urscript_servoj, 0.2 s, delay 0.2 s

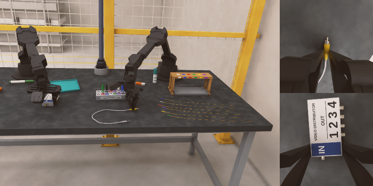R joints 25 47 59 8 90 26, 494 -235 15, -30 0 -95, 2 100 0, 54. L joints 34 42 66 -10 62 -39, 547 185 14, 22 4 -97, 95 23 22, 9. Camera 1531 105 553, -90 11 -42, 9 99 5
servoj([0.4420, 0.8127, 1.0338, 0.1326, 1.5714, 0.4475]) # right
rq_move(45) # right
servoj([0.5860, 0.7402, 1.1578, -0.1785, 1.0892, -0.6806]) # left
rq_move(218) # left

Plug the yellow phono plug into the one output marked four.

servoj([0.4431, 0.7867, 1.0531, 0.1326, 1.5769, 0.4583]) # right
rq_move(84) # right
servoj([0.5861, 0.7361, 1.1402, -0.1723, 1.1166, -0.6908]) # left
rq_move(255) # left
